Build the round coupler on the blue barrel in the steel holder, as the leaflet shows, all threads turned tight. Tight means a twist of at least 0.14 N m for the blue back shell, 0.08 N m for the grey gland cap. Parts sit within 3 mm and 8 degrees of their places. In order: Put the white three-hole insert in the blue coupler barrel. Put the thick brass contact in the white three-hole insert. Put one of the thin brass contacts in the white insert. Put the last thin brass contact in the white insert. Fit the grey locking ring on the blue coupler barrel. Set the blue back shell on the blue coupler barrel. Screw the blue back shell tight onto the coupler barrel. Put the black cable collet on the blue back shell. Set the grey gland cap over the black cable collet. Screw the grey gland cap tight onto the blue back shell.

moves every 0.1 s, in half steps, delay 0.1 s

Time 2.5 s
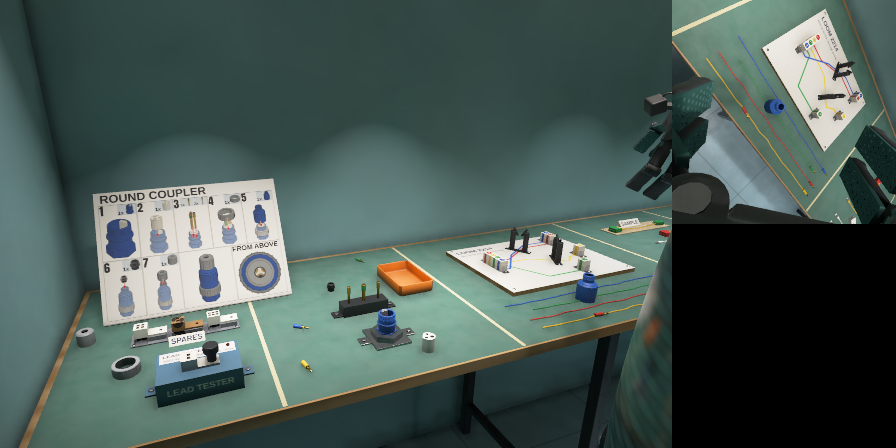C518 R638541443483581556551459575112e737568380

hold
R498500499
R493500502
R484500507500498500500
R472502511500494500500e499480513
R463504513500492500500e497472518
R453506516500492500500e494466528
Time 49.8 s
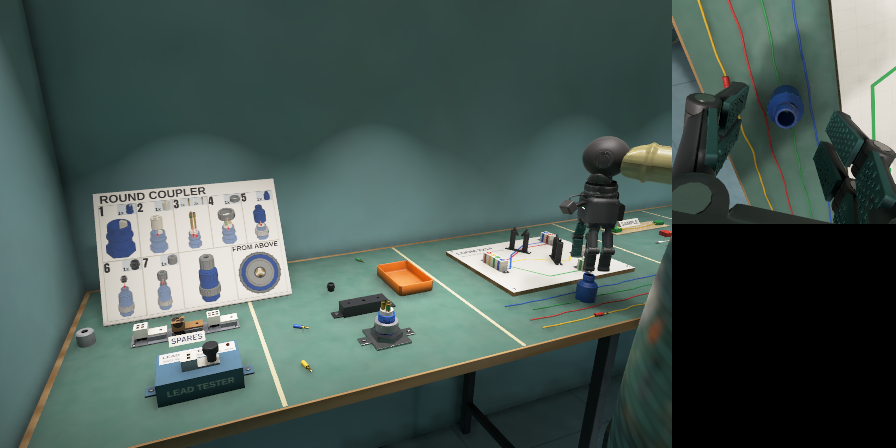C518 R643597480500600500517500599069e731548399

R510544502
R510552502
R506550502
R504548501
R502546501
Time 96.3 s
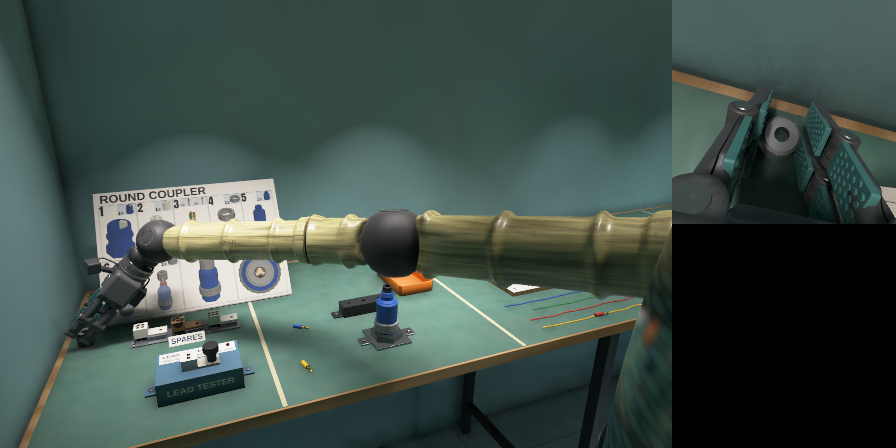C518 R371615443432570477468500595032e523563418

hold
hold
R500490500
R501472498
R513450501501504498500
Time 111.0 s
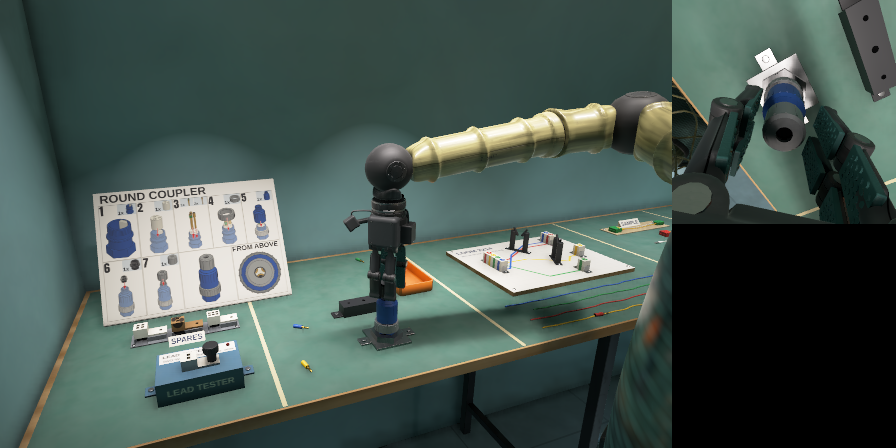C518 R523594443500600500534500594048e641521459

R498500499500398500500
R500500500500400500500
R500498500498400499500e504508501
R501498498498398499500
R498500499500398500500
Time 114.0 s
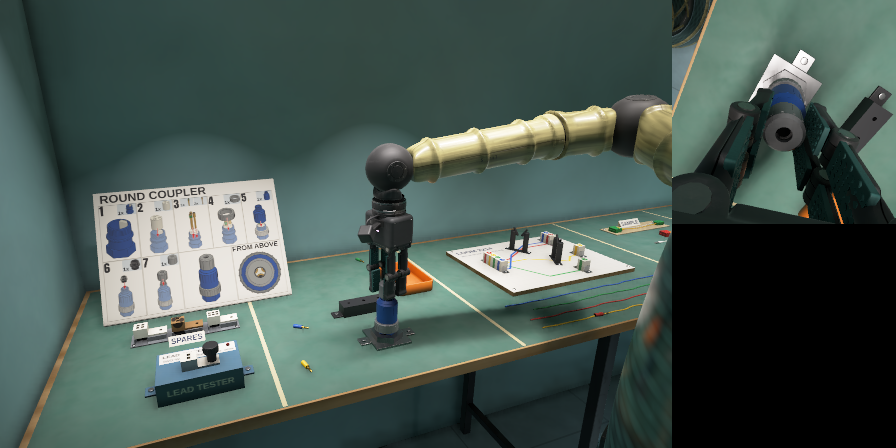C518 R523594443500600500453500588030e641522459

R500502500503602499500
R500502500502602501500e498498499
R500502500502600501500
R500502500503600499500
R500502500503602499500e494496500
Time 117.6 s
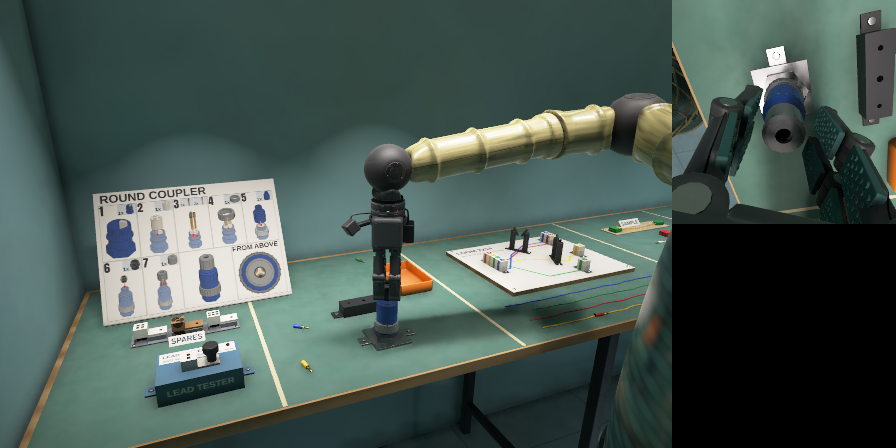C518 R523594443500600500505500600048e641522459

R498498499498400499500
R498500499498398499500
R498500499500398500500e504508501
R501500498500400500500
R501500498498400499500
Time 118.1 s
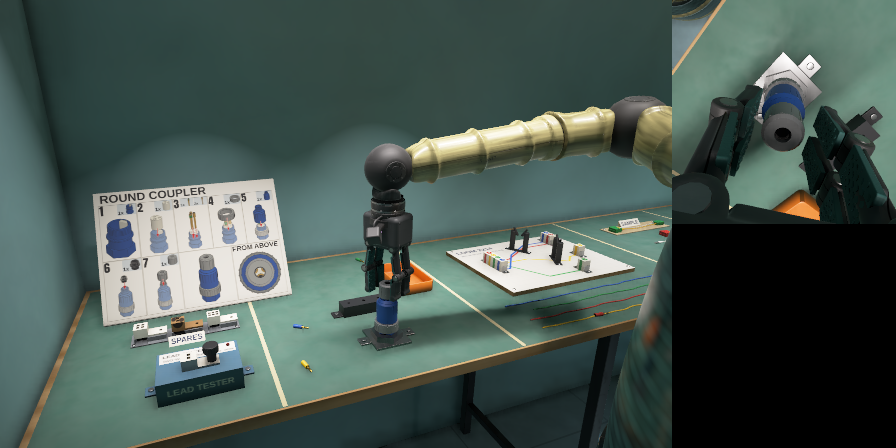C518 R523594444500600500421500561048e641523459

R500500500498398499500e502506501
R498498499500398500500
R499500497500398500500
R499500497500398500500e497510501
R500500500500400500500
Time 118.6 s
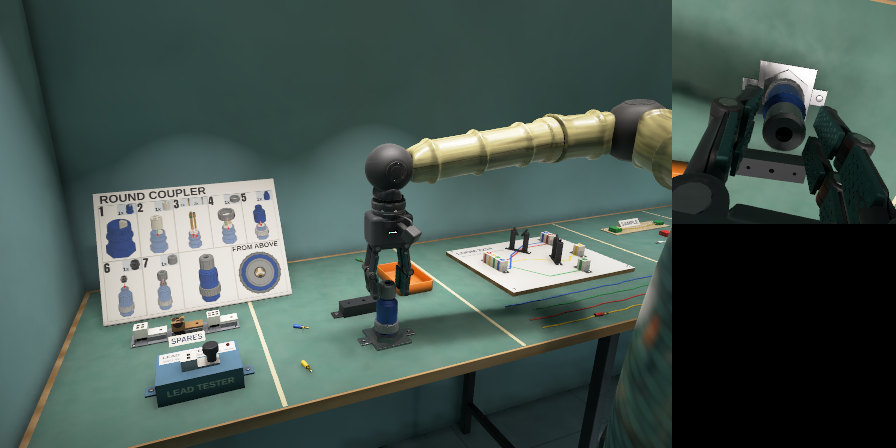C518 R523594443500600500405500469048e641524459

R500500500498400499460
R501498498499430497460
R499498497500470500460
R498500499500494500468
R500500500500502500500
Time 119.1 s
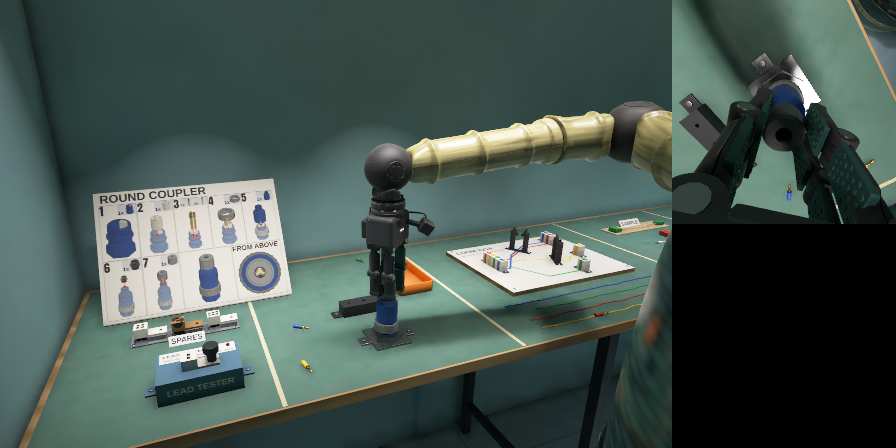C518 R523594443500600500448500415030e641525460

R500500500502532501500e500506500
R500502500502572501500
R500502500500596500500
R500502500502602501500
R500502500503602499500e500496500
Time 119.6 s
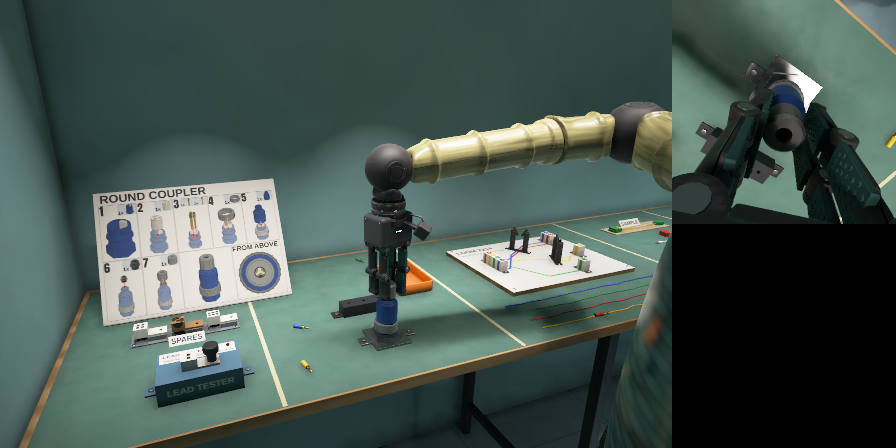C518 R523594443500600499415499447030e641525460

R500502500503602499500
R500502500502600501500
R500502500502600501500e498498499
R500502500503602499500
R500502500503602499500
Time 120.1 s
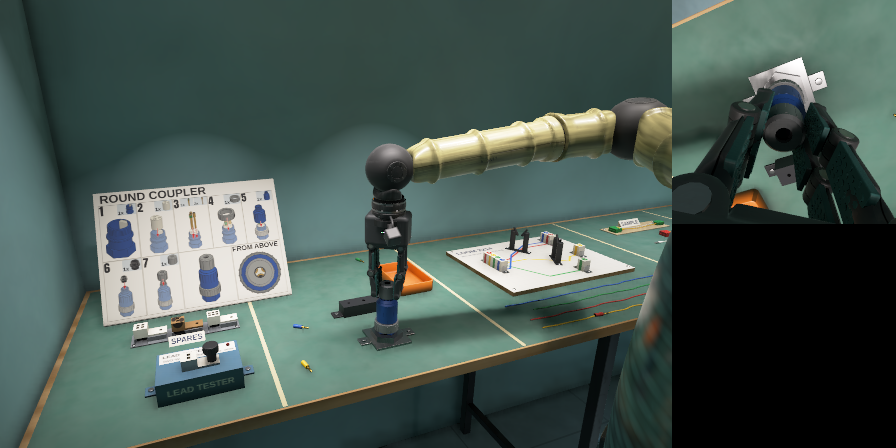C518 R523594443499600500408500539030e642524459

R500502500503602499500e496498500
R500502500503602499500
R500502500501600498500
R500502500501600498500
R500502500503602499500e500496500
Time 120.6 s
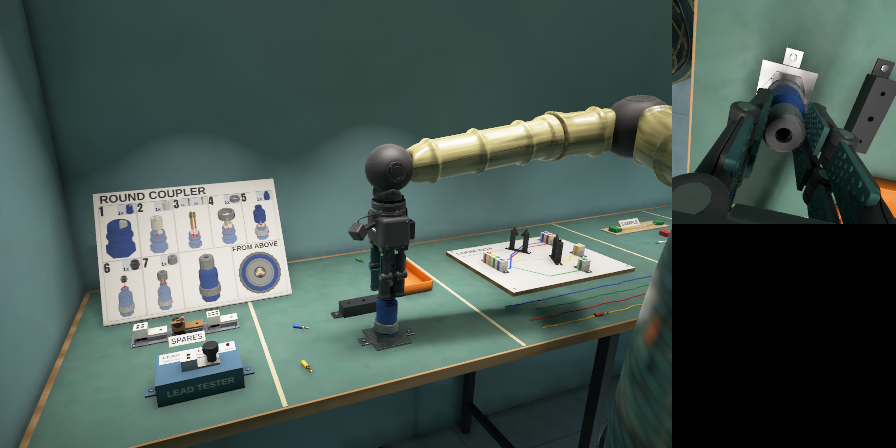C518 R523594443499600499480501598029e641522459

R500502500503602499500
R500502500501602498500
R500502500501602498500e494494500
R501502498501602498500
R501502498501600498500
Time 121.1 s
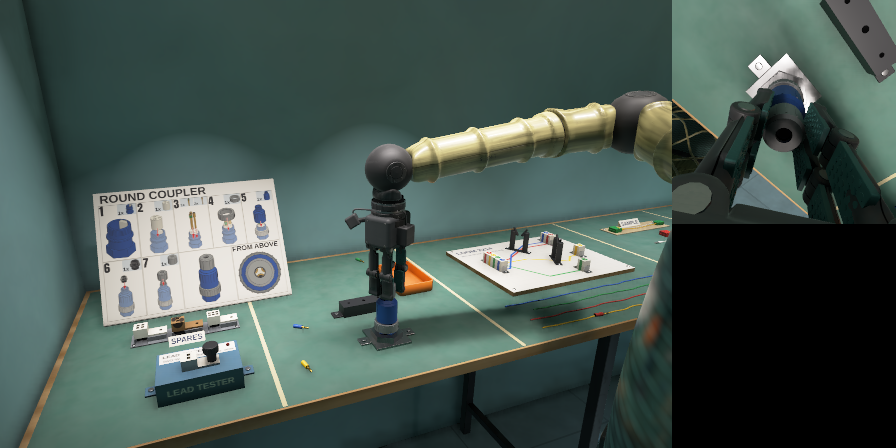C518 R523594443499600500570501572029e641521459

R501502498501600498500e494496500
R501502498501602498500
R500502500501602498500
R500502500500602500500e498496499
R501502498500602500500
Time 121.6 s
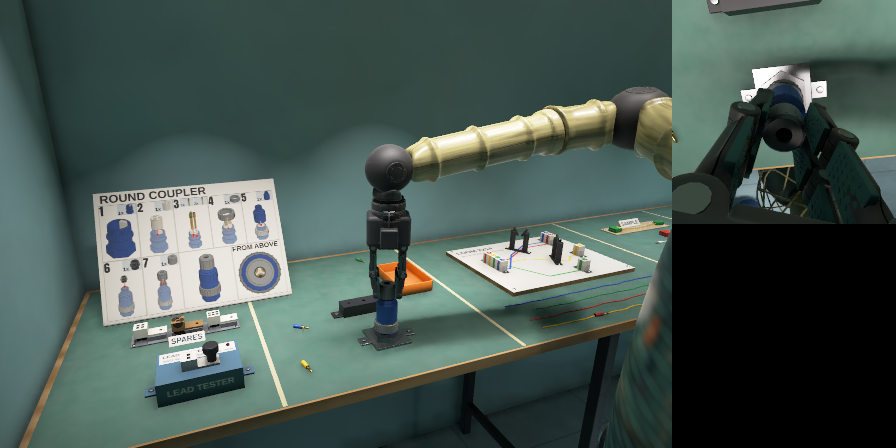C518 R523594443500600500599500484029e641518459

R501502498500582500500
R500502500500542500500
hold
hold
R498502499499498497518
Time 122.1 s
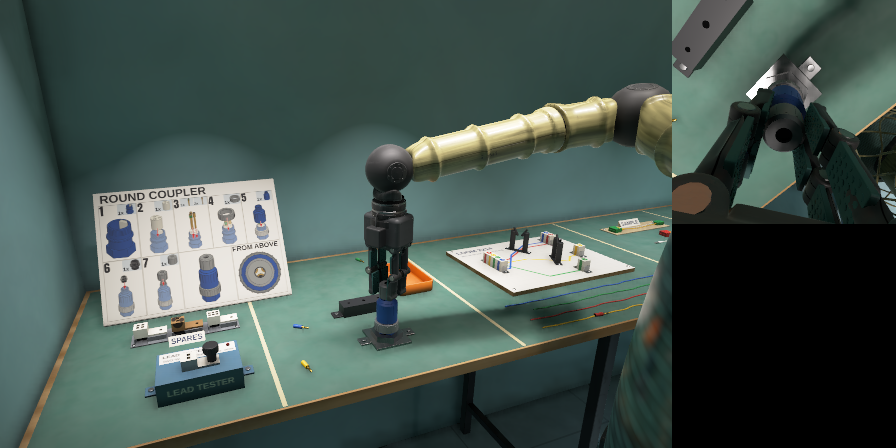C518 R523594443499600500574501432029e641517458

hold
hold
hold
hold
hold
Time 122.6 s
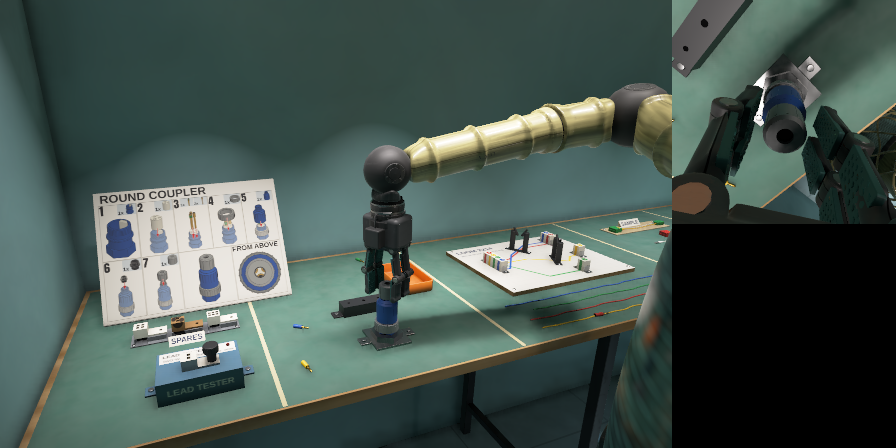C518 R523595443500600500574499433048e640517459

R501498498500458500500e504508501
R501498498499414502500
R500500500500400500500
R500500500500398500500e502506501
R499498497498398499500
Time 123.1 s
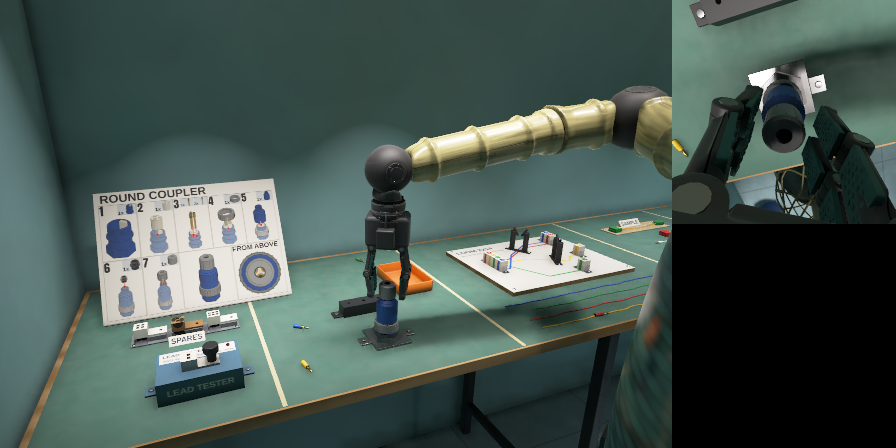C518 R523594443500600500599500487048e640518459

R501500498498400499500e504510501
R500498500500400500500
R498500499500398500500
R498498499500398500500e499512502
R498500499498398499500
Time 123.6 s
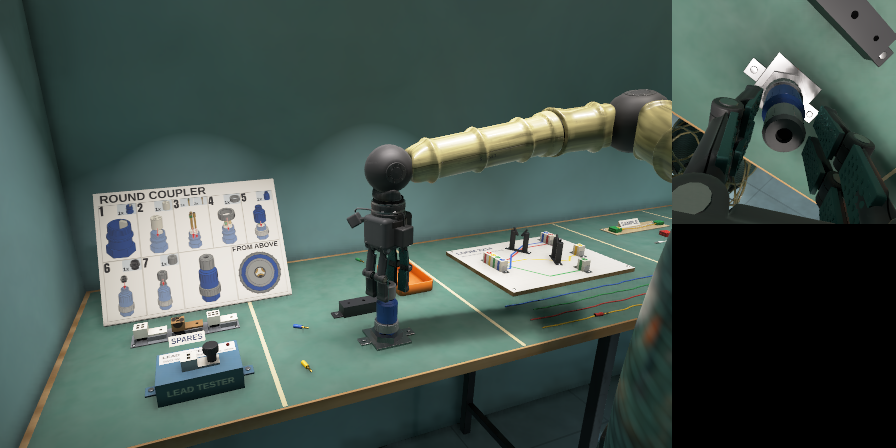C518 R523594443500600500567500575048e641520459

R500500500498398499500
R500498500500400500500
R501498498500400500500e502508501
R501500498498398499500
R500502500498398499500
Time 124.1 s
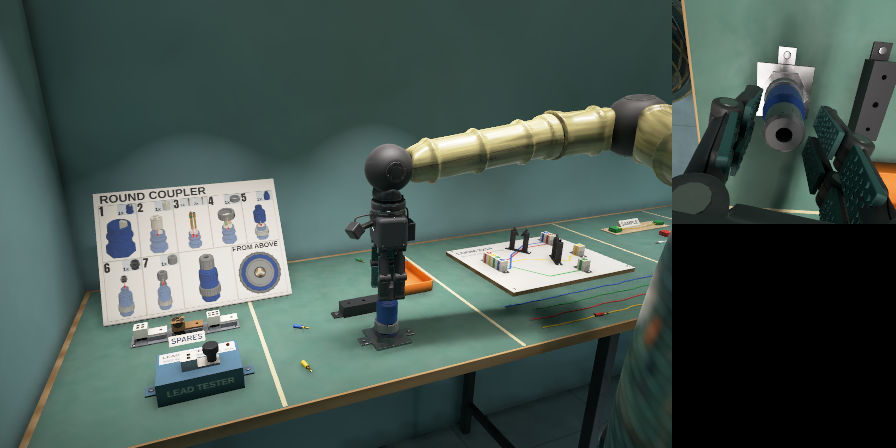C518 R523594443500600500477500597048e641522459

R498500499500398500500e502506501
R499498497500398500500
R501498498498400499500
R500498500498400499500e502506501
R498500499500398500500
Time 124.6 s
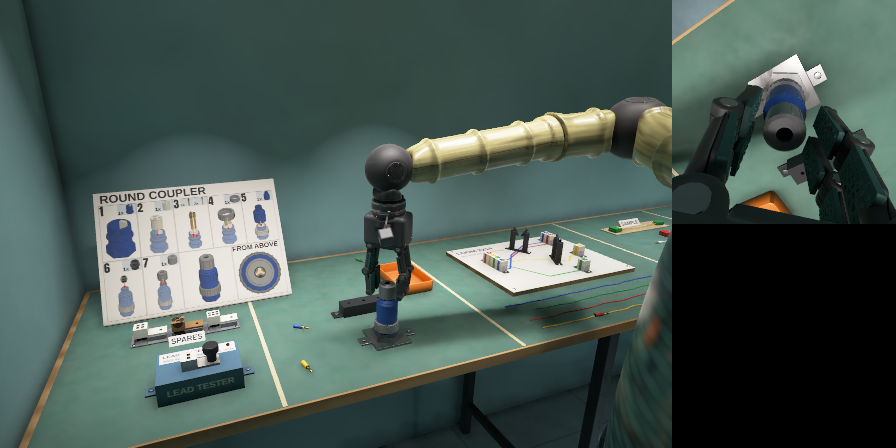C518 R523594443500600500407500536048e641523459

R498500499500398500500e497508501
R499500497500398500500
R501500498500400500500
R500500500498400499500e502506501
R500500500498400499460
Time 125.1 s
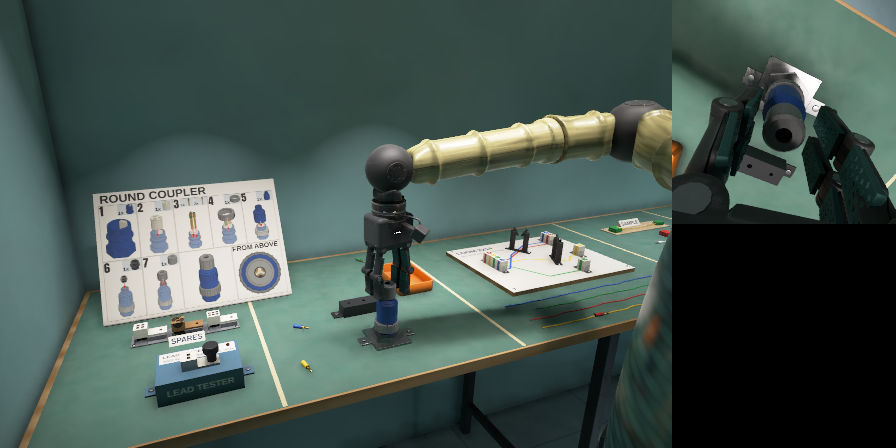C518 R523594443500600500417500444048e642525460

R498500499500428500460
R499498497500470500460
R501498498500494500466
R500500500500502500500
R500500500500532500500e496506500
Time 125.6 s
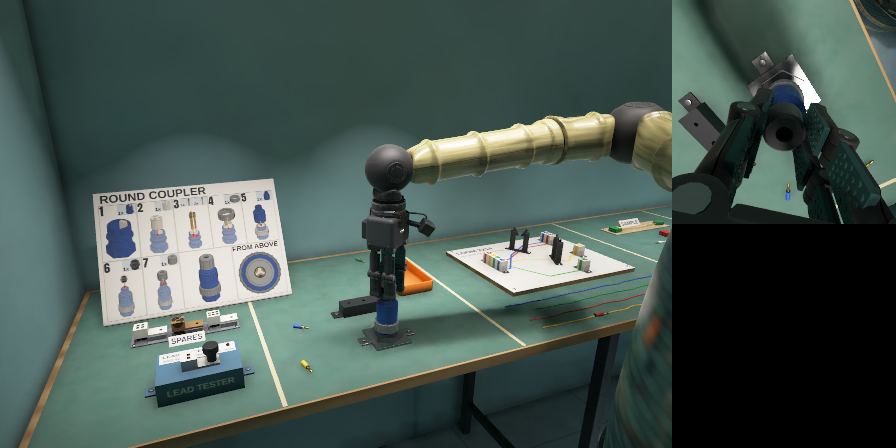C518 R523594443499600500448500415030e642526460

R501500498501572498500
R501502498501596498500
R501502498502602501500e498498499
R501502498502602501500
R500502500500602500500
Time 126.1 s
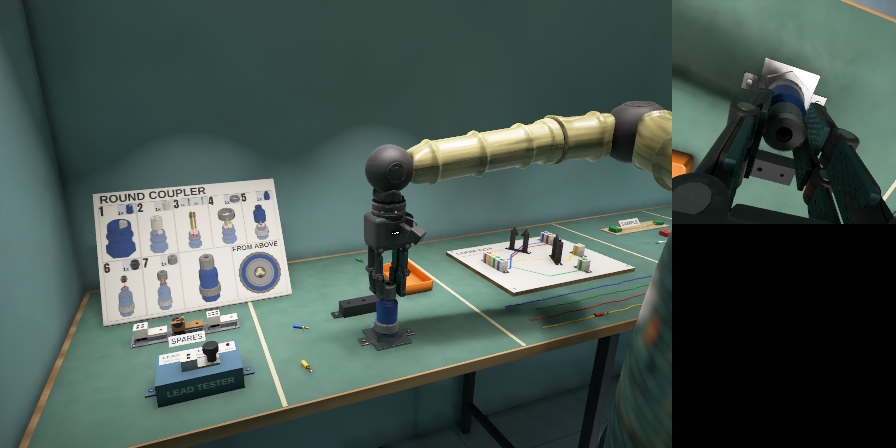C518 R523594443499600500404500473030e642525460

R500502500500600500500e498494499
R498502499501600498500
R500502500501602498500e496498500
R500502500502602501500
R500502500502602501500
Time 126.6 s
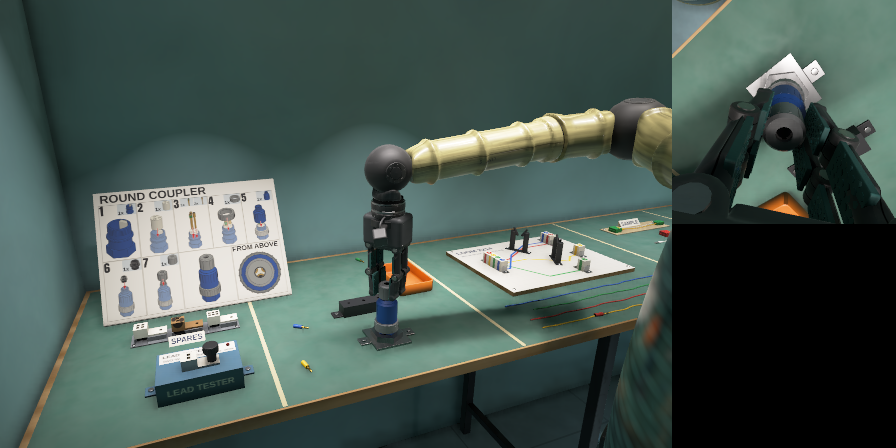C518 R523594443500600500423500564030e641524459

R500502500503602499500e494494500
R498500499503602499500
R500502500503600499500
R500502500503600499500e496498500
R500502500503602499500
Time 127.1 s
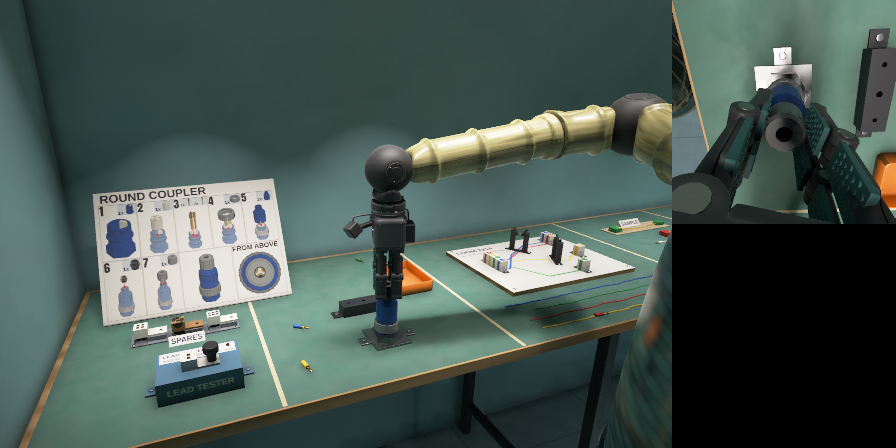C518 R523594443500600500509500600030e641522459

R500502500500602500500
R500502500502602501500e498496499
R500502500503602499500
R500500500501602498500
R500500500501602498500e498492499
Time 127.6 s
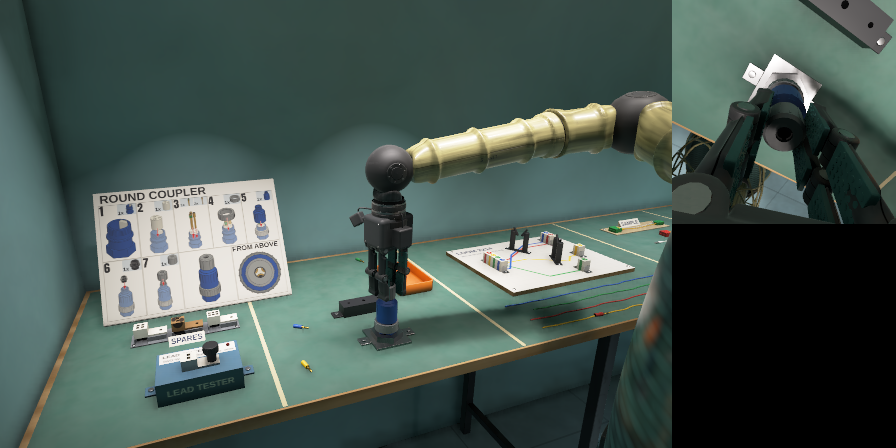C518 R523594443499600500587501549030e641521459

R500500500501600498500
R500500500501600498500e496498500
R500500500501602498500
R500500500501604498500
R501500498502586501500
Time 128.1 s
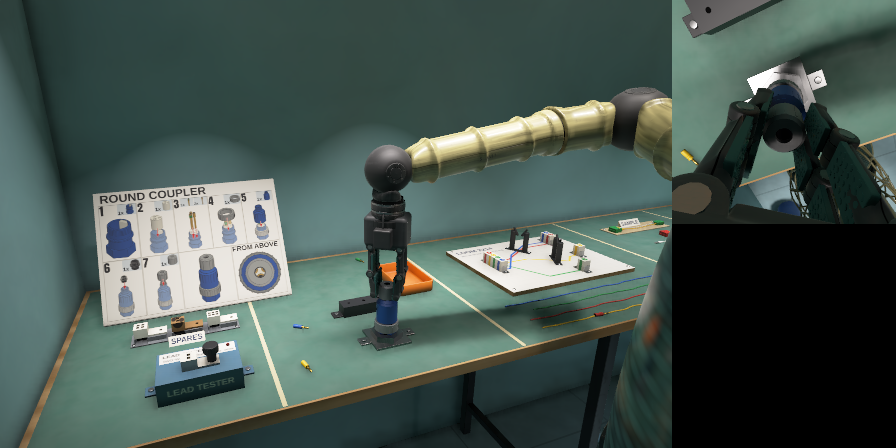C518 R523595443500600499591500458031e641519459

R501500498502546501500
R500500500500514500500
hold
hold
R498500499500504500518
hold
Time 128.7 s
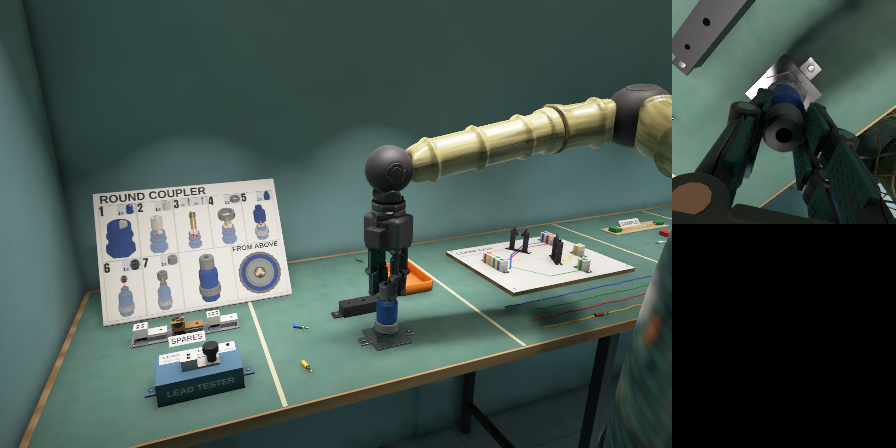C518 R523595443500600500575500434029e641518459

hold
hold
hold
hold
R501468498500500500522
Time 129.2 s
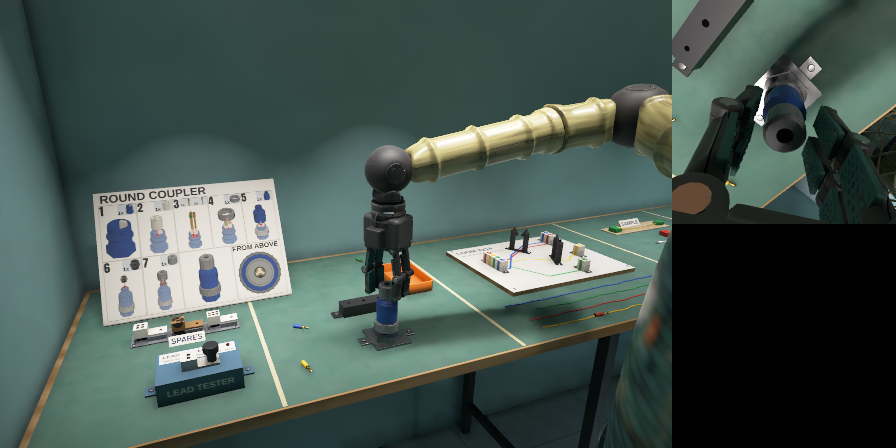C518 R523595443500600500574500433048e640518459

R501436496e508482495
R509416488505500504500e521478491
R518416477512500509500
R532424463519500516500
R540436451525500523500
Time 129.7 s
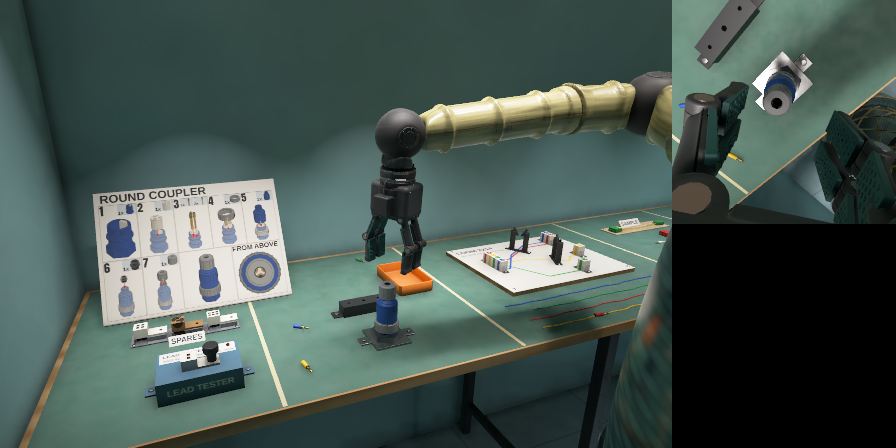C518 R526576440494600506574508433070e646512456

R541444449525500523500
R540450453524500520500
R530462462519500516500
R522472472513500511500
R510486487
